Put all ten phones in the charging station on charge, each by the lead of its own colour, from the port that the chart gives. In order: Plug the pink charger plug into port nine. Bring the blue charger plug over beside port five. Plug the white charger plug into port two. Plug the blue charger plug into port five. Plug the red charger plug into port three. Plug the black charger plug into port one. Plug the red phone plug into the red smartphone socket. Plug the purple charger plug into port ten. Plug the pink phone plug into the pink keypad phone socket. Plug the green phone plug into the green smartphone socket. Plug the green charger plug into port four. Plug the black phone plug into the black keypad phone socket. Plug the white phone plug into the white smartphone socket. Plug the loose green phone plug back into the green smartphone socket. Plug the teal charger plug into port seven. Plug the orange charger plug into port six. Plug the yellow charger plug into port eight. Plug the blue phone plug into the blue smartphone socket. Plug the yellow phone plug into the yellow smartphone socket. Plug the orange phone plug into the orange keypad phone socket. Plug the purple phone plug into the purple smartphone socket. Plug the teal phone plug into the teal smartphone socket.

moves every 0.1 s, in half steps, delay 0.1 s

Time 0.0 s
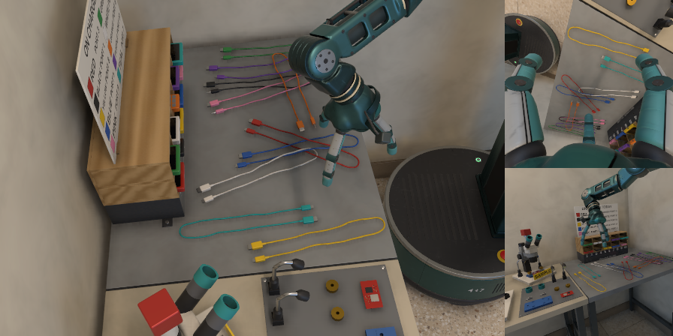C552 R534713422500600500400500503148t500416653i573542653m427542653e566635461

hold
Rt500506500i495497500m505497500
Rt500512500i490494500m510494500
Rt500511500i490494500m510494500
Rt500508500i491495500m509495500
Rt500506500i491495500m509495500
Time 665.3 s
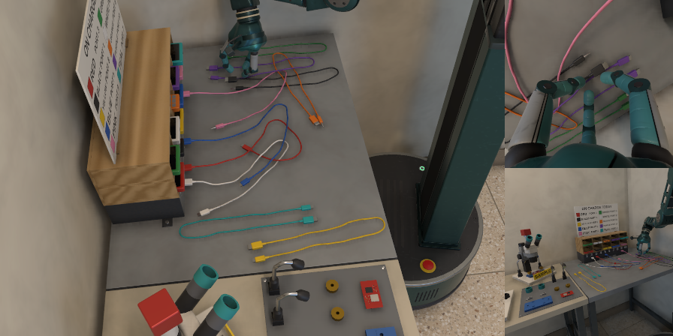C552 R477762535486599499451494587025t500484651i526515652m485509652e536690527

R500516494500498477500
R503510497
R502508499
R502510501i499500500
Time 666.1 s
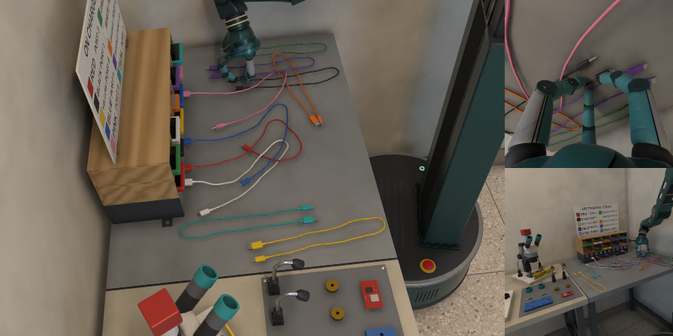C552 R477765534496600500450498586024t500484651i524514652m485509652e529685528

R506504479i502501502
R506506479i504502502
Ri505503502
R502506494i506503501
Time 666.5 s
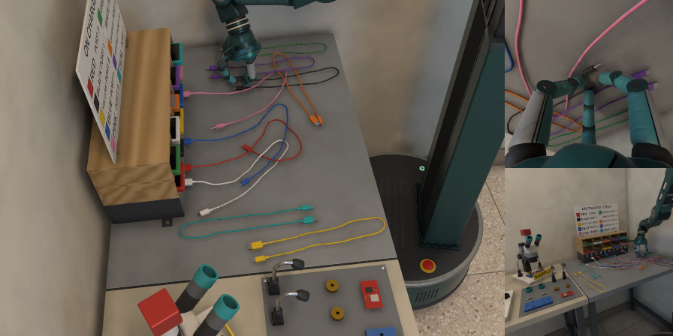C552 R478765531497600500449498586026t500485651i527516654m485509652e530687526

Ri501501499
Ri498499499
Ri497498499
hold
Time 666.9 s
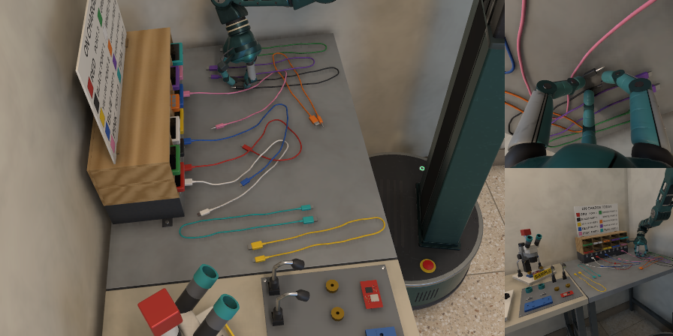C552 R478765531497600500449499586026t500484651i527515653m485509652e530686526

hold
R500492500
R499484502499498502500
R498480508500498516500
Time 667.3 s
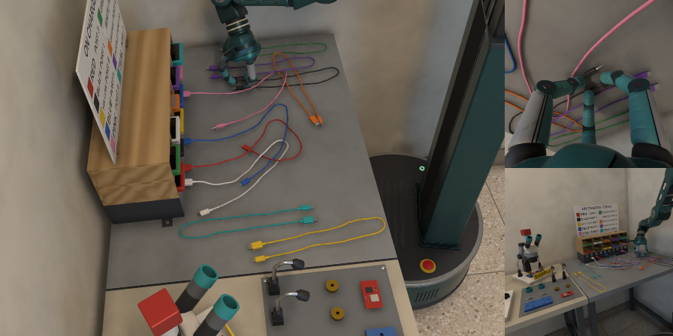C552 R478764531496600500449498586025t500484651i526515653m485509652e531687526

R496478515500500529500
R497476518500500535500
R497474518500500535500
R497484512500500523500
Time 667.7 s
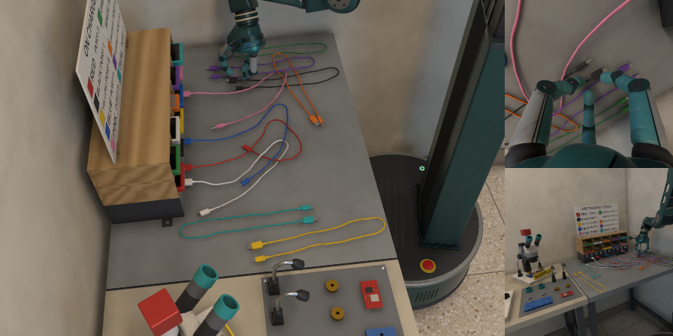C552 R476758534473596499451487586025t500484651i526515653m485509652e544695524

hold
hold
R500502500
hold
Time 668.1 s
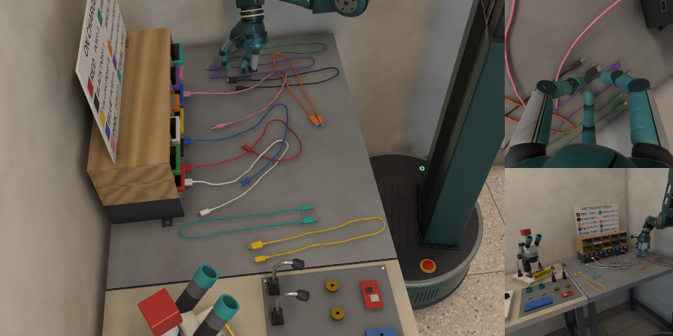C552 R476758535470595499451485586025t500484651i526515653m485509652e545695524

hold
hold
hold
hold
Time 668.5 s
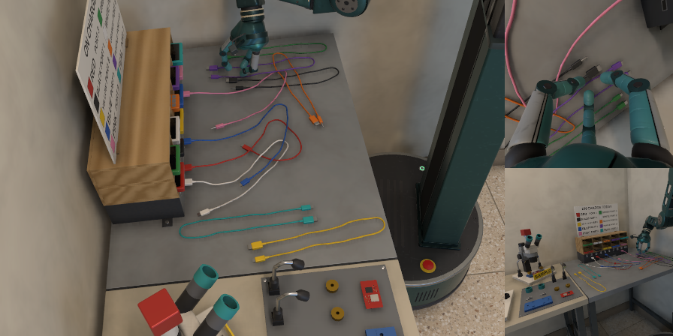C552 R476758535470595499451485586025t500484651i526515653m485509652e545695524

Rt500502501m503498500
hold
hold
hold
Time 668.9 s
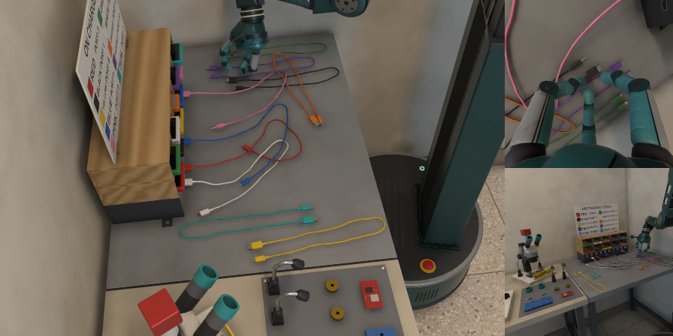C552 R476758535470595499451485586022t500486652i526515653m488507652e545695524

hold
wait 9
R500520494499502498500
R501538490499504496500
R502538492
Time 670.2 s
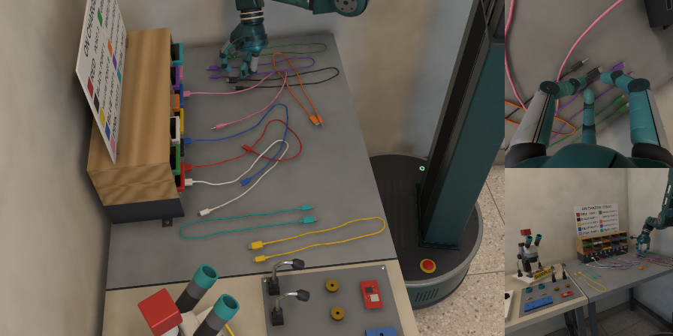C552 R476762534471596499452486587022t500486652i526515653m488507652e544695524

R501528498
R498516499
R496506501
R493502504
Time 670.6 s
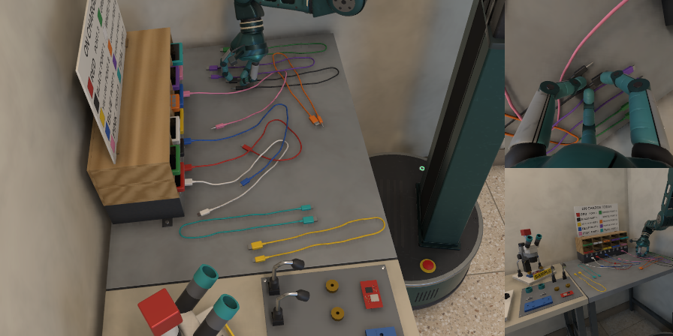C552 R476766533472596499452486587022t500487652i526515653m488507652e543694524

R488502507499500498500t500499501
R488502507499500487500t500498501
R491504504501500475500t500498502
R494506500500500469500t500498502
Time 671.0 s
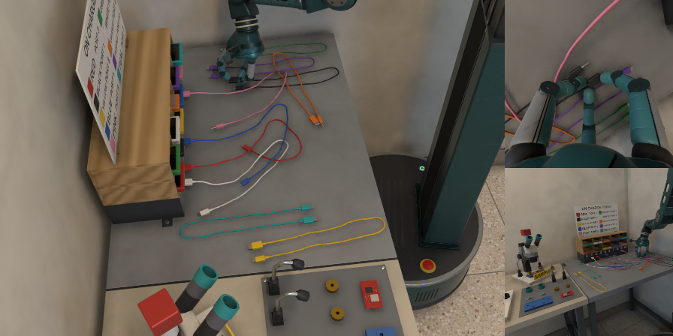C552 R474766534480598499451491587022t500486653i526515653m488507652e536690527

R494506500500500469500t500498501
R498508501502500480500
R502510499i499500500
Rt500501499i500500501
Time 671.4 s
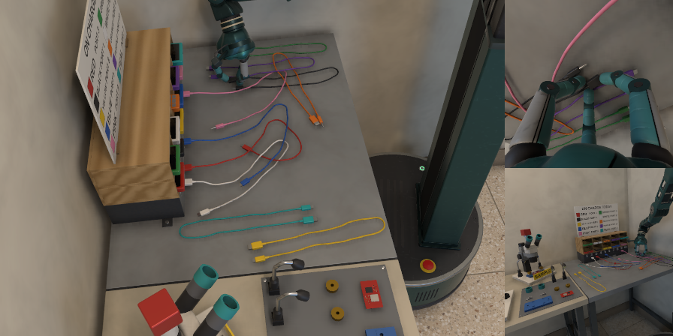C552 R473766534494600500450497587022t500484653i525514651m487507652e524681529

Rt500502499i501500502m501500501
Rt500502499i500500502
Ri499499502
Rm501499500
Rm502499499
Ri500500502m502499498
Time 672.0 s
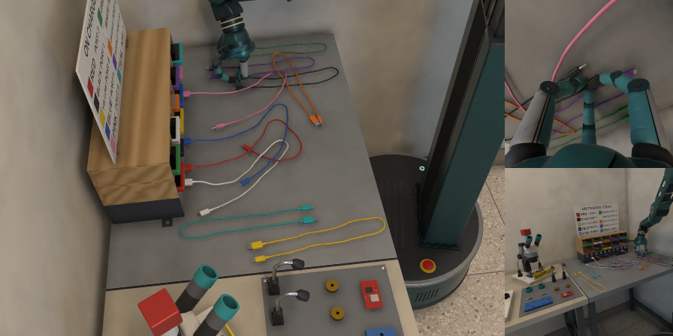C552 R473766534493600500450497587021t500486653i524514652m488507653e525681529

Ri501501502
Ri502501502m501499498
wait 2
R506508500
R508506500499502498500
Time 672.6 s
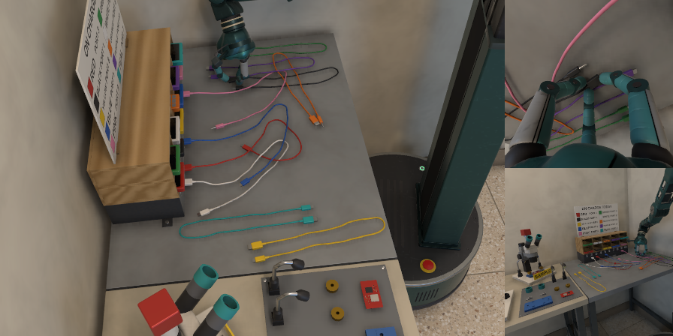C552 R473766534493600500450497587021t500486653i525514653m488507652e525682529

R511504499499502510500i501501500m500500501
R515502500500500521500i501501499
R513498499500500516500
R506498500500500506500
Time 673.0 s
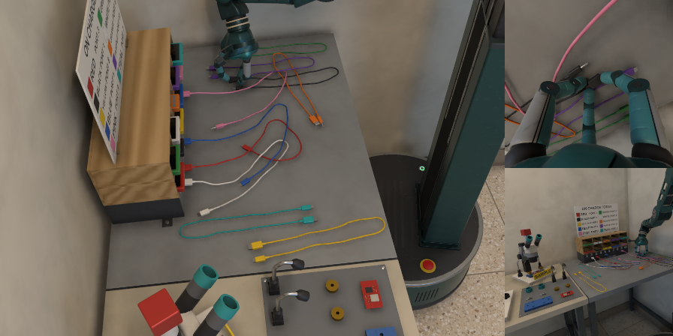C552 R475766534484599500451492587022t500486652i526515652m488507652e535690527

R500500500
hold
Ri503502500
hold
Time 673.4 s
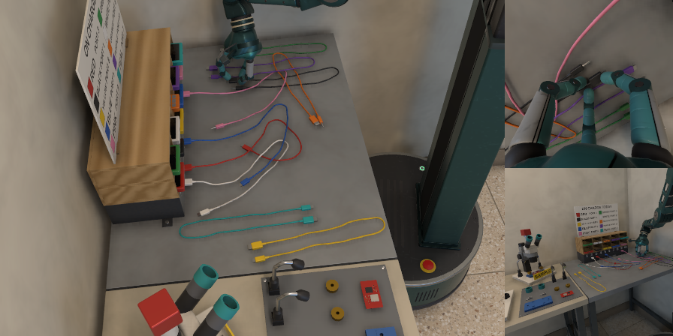C552 R475766534483598500451492587022t500486652i526515652m488507653e535690527

hold
hold
hold
hold
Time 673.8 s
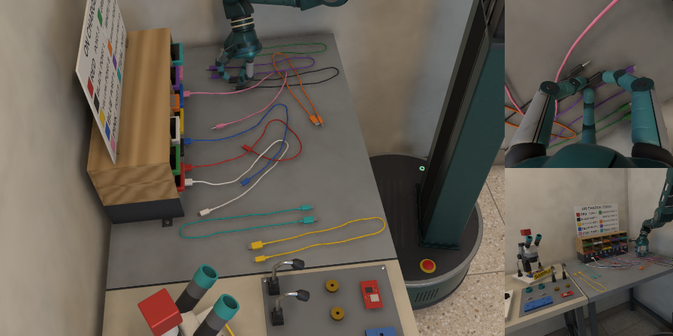C552 R475766534483598500451492587024t500486652i529517652m488507653e535690527

hold
hold
hold
hold
Ri498499500
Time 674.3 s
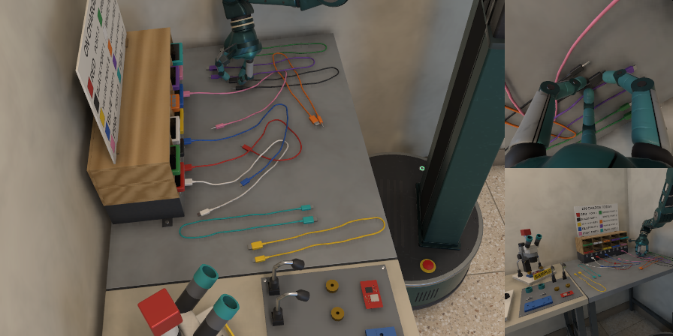C552 R475766534483598500451492587023t500486652i528516652m488507653e535690527

hold
hold
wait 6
R498500501504498495500
R494500500507496490500
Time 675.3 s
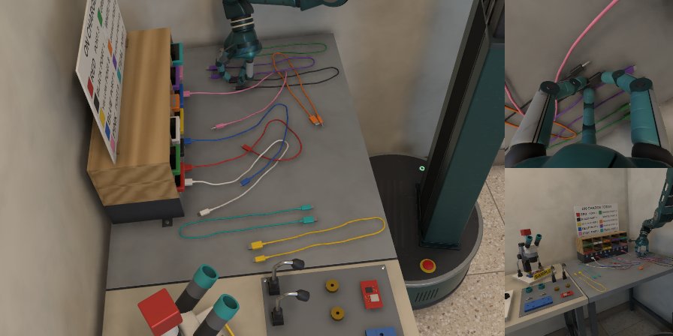C552 R475766535484599500451492587023t500486652i527516652m488507653e534689527

R491502502505498483500
R494506500502500480500
R498506499500500485500i500500501
R502508499
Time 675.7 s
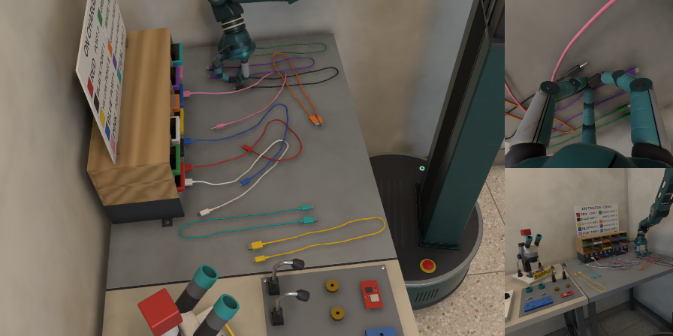C552 R473766535495600503449495586022t500486652i526515651m488507653e524681529

R504508499501500498500i500500502
Rt500499500i499500502
hold
Ri500500502
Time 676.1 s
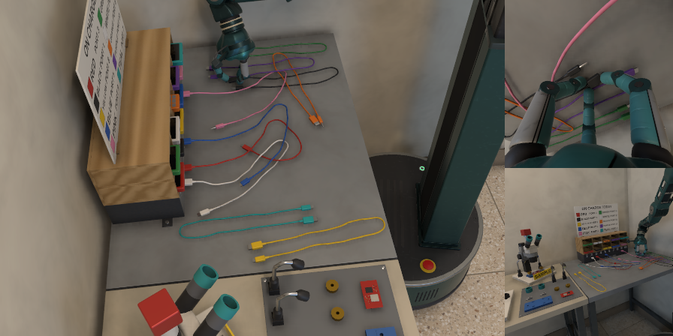C552 R473766535494600503449495586022t500486652i525515652m488507653e524681529

R506510500i502501502
Rt500501500i504502502
Ri506503502
Ri507504502
Ri507504502
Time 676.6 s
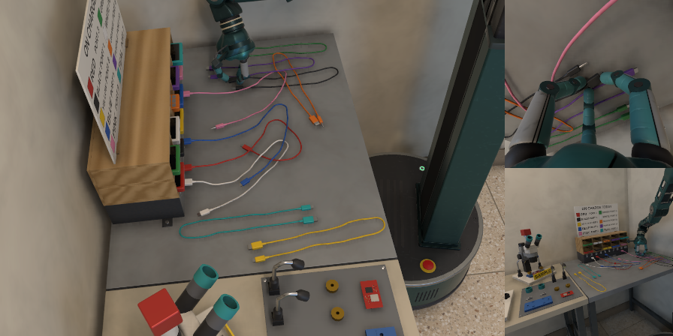C552 R473766535494600503449495586022t500486652i526515652m488507653e524681529

Ri506503502
Ri503502501
Rt500499501i502501501
hold
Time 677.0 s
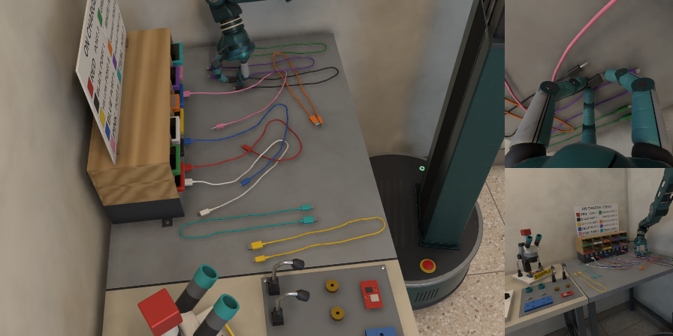C552 R473766535495600503449495586027t500486652i533519654m488507652e524681529

Rt500498501i502501500
Ri503502500
Rt500497501i504502501
R504508499t500496501i504502501
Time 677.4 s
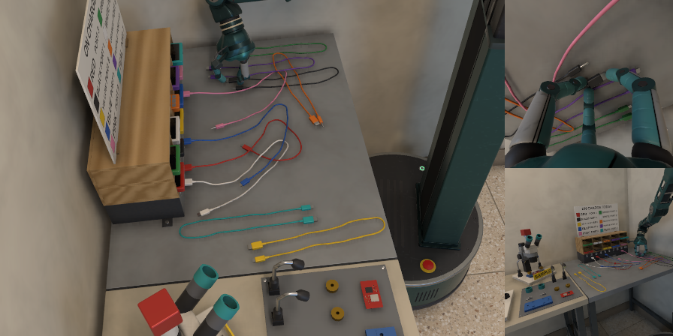C552 R473766535496600503449495586029t500486652i535520655m488507652e524681529

hold
Ri504503501
R502510499t500497502i505503501
Ri506503501
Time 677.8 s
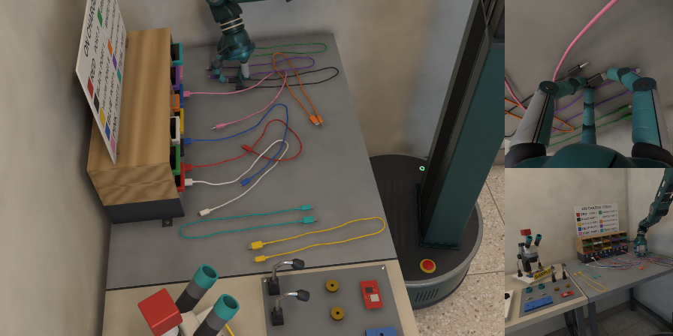C552 R473766535495600503449495586030t500486652i536521655m488507652e524681529

hold
Rt500497502i506503501
Rt500507500m505497500
Ri506503501
R502510501t500507500i505503501m504498500
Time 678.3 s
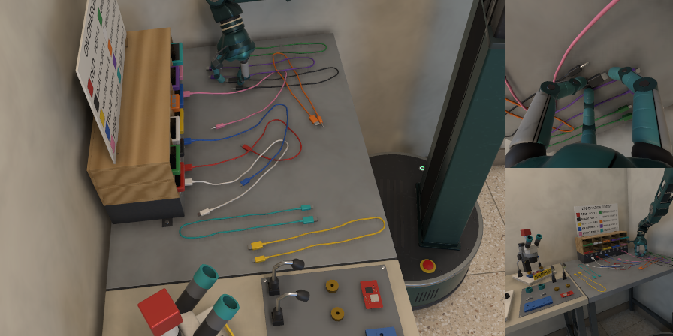C552 R474766535495600503449495586027t500491653i539523655m491505653e524681529

Rt500508499i505503501
Ri505503501m504498499
Rt500506498i505503501m505497498
hold
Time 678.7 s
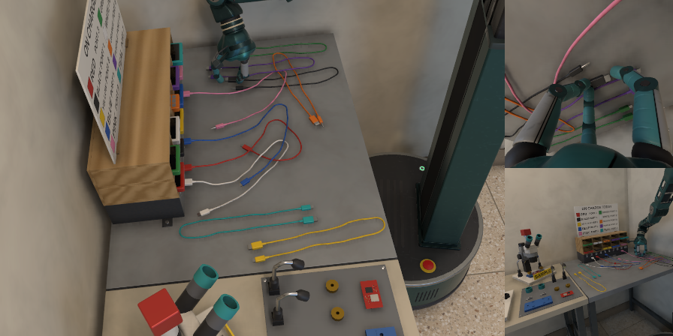C552 R474766534495600503449495586025t500495653i541524656m491505653e524681529

Rt500495499i505503501m503499498
Ri506503501m504498498
Rt500495499m505497497
Rt500496498i504503500
